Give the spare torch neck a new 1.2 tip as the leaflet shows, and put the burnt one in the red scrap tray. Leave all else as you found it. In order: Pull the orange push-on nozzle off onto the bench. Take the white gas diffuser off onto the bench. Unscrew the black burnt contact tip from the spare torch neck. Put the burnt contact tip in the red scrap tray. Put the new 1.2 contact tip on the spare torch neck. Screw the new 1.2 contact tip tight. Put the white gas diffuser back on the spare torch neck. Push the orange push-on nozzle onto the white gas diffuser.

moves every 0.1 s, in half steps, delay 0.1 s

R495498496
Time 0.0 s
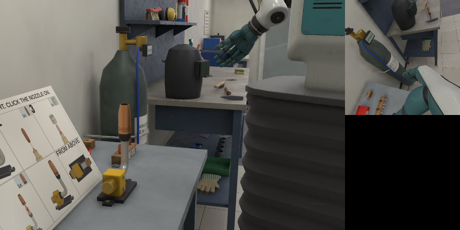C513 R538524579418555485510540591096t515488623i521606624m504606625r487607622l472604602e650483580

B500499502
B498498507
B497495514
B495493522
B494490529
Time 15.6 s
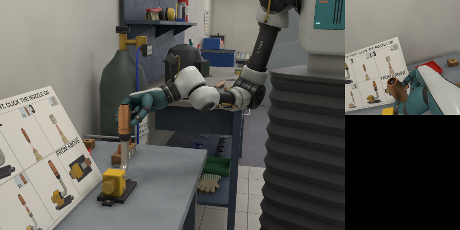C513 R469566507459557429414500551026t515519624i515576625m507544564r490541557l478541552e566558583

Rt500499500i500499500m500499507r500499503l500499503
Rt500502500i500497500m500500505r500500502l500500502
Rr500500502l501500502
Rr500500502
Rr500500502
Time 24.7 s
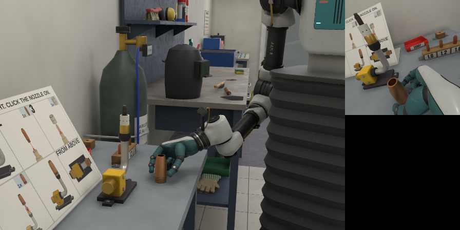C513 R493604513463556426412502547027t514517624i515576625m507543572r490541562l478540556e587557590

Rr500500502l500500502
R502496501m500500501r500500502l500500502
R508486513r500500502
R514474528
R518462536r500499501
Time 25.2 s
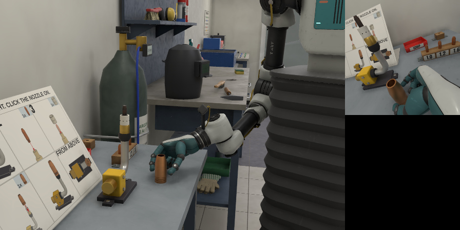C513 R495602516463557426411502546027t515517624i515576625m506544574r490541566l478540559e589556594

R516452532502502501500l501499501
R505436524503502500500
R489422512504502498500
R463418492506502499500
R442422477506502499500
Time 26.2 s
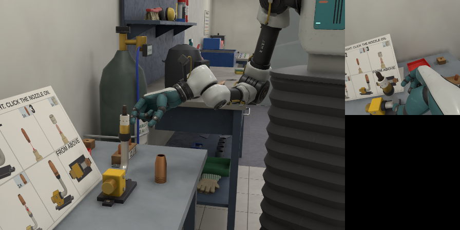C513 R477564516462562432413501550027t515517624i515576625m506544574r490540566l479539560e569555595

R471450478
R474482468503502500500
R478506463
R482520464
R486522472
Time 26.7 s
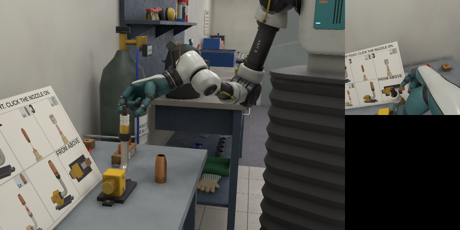C513 R470561509461564434414500551027t515517624i515576625m506544574r490540566l479539560e563557583

R490514483
hold
hold
hold
hold
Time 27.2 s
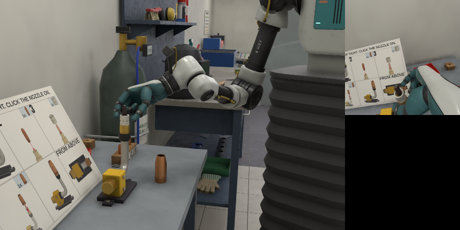C513 R469563507461564434414500551027t515517624i515576625m506544574r490540566l479539560e564558580

hold
R504498498
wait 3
Rt501505500i500495500
hold
Rt501505500
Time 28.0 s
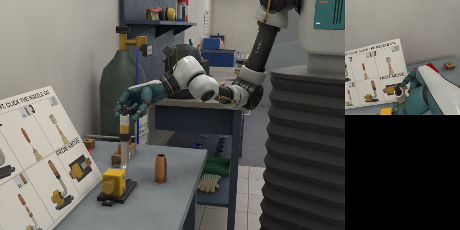C513 R469563507461564434414500551022t515521624i515572625m507544574r490540566l479539560e564558580

Rt500504500i500495500
Rt500504500
Rt500504500i500495500
Rt500504500i500495500
Rt500504500i500495500
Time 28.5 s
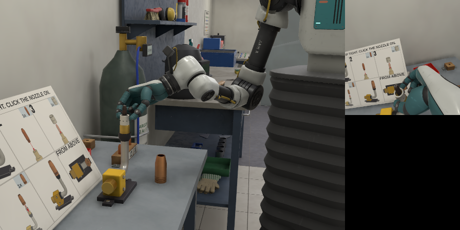C513 R469563507461564434414500551014t516526624i515566625m507544574r490540566l479539560e564558580

Rt500505500i500495500
Rt500505500i499500500
Rt500502499i500497499
Rt500506498i501492498m500500499r500500498l500500499
Rt500509497i502487496m500500497r500500497l500500497
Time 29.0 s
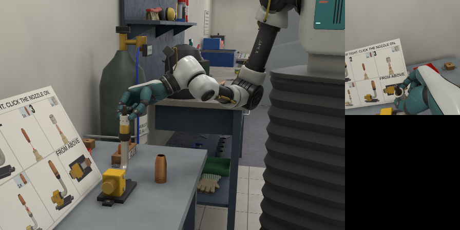C513 R469563507461564434414500551010t515529624i515565626m507544574r490540566l479539559e564558580

Rt501511497i502487496l501500497
Rm500500497r500500497
Rt501511497m500500497r500500497l501501497
Rm500500497
Rm500500497r500500497
Rm500500497r500500497l500500498
hold
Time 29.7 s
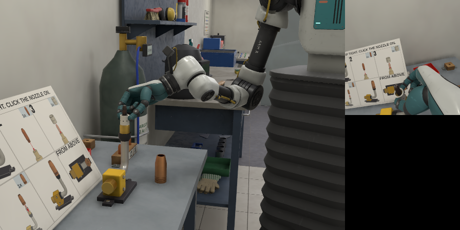C513 R469563507461564434414500551009t515529624i515563625m507544568r490540560l479540554e564558580

Rm500500497r500501497l500500498
hold
Rm500500497l500501499
hold
Rm500501498r499501499
hold
Rr499502499l500501499
R501488498
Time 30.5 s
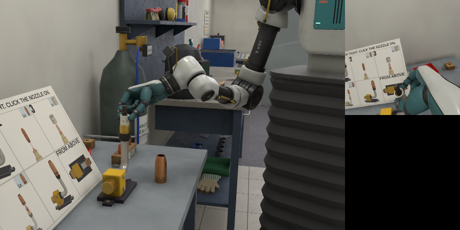C513 R469563507461564434414500551010t515529624i515563625m507545563r490542556l478541551e564558580

R501474498
R501458498
R503450500
R503442500
R503438500
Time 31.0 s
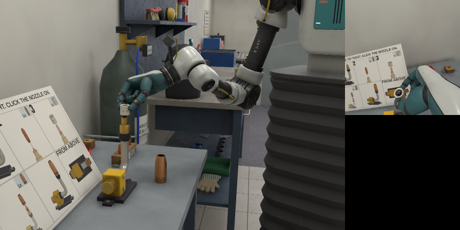C513 R469553508461564434414500551010t515529624i515563625m507545563r490543556l478542551e560557580

R506450512
R512474531500504500500
R516510549500506500500
R513544560500508500500
R513572560500508500500
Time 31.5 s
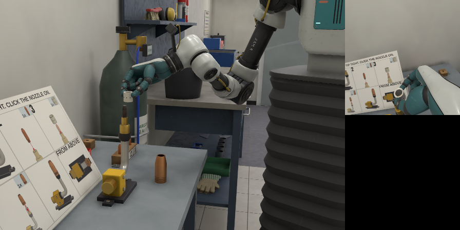C513 R471551517459564435416500554010t515529624i515563625m507545563r490543556l478542551e558553593

R514588555500508500500
R520594547500508500500
R528594543500508500500
R533598540498508499500
R535596536497508500500
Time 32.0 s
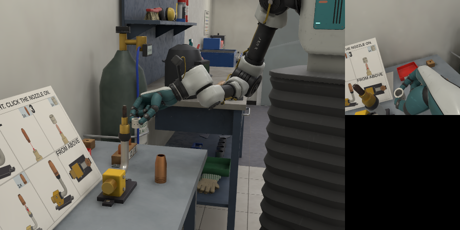C513 R476575530455564438420501560010t515529624i515563625m507545563r490543556l478542551e570550605

R533598530499510502500
R529600522500510500500
R520590510
R512572504500504500500
R504550501500504500500
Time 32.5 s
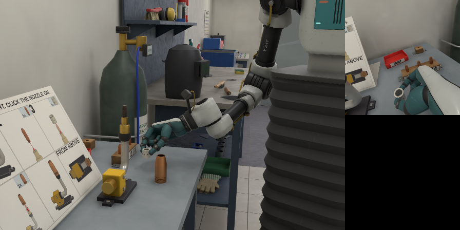C513 R483599535450563441424501565010t515529624i515563625m507545563r490543556l478542551e581553602

R501536498
R500524497
R500516497
R500508500
hold
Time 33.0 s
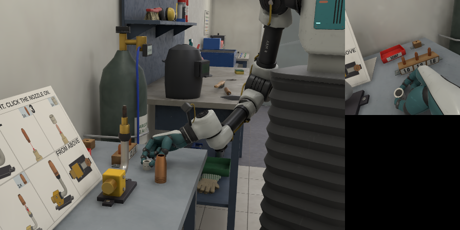C513 R483606535450563441425501566010t515529624i515563625m507545563r490543556l478542551e581554599

hold
hold
Rt500509498i501491498
Rt500503499i500497499
Rt500499500i500501500
Rt500497500i500503500
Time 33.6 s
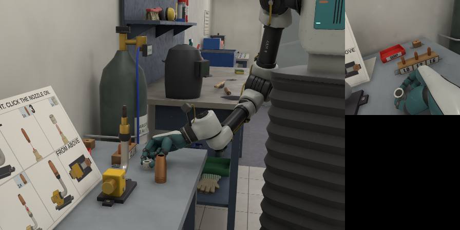C513 R483606536450563441425501566012t515528624i515564625m507545563r490543556l478542551e581554599

Rt500495500i500505500
Rt500490500i500510500m500499505r500500503l500499504
Rt500493500i500508500m500499506r500499504l500499503
Ri500505500m499500506r500498507l501498506
Rm499500506r500499504l500499503
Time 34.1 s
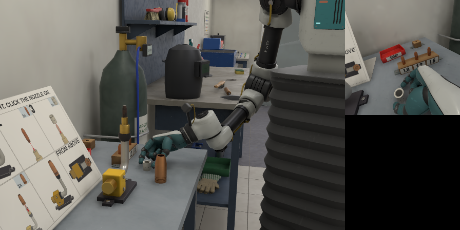C513 R483606536450563441425501566025t515519624i515574625m507544568r490541560l478540554e581554599

Rm500500505r500501504l500500503
Rm500499504r500500502l500500502
Rm500500502r500500502
R503496500
R510486507m500500501r500499501l501500501
R518474519r500499501
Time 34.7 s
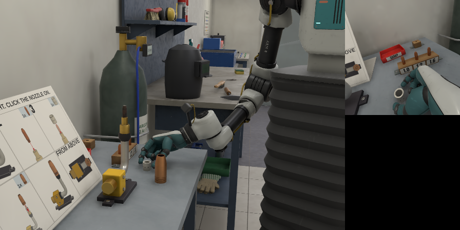C513 R483606536450563441425501566025t515519624i515575625m506544574r490541565l478540558e582554600

R522466524
R522462521500502500500r500500501
R513446512500508500500
R505434504500512500500l500499501
R495436494500512500500
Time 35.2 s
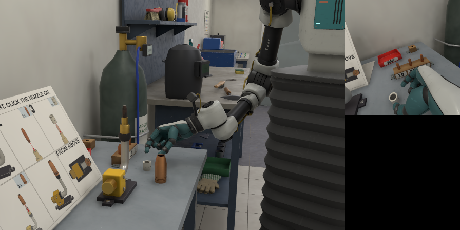C513 R487595541448563443427501568025t515519624i515575625m506543574r490540566l479540559e584550607

R490452490502510501500
R492472491
hold
R501496498500502500500
hold
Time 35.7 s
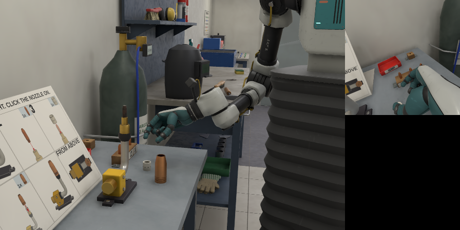C513 R486587540444563446431501572025t515519624i515575625m506543574r490540566l478539560e584551606

hold
hold
hold
R498498496
R496498495
hold
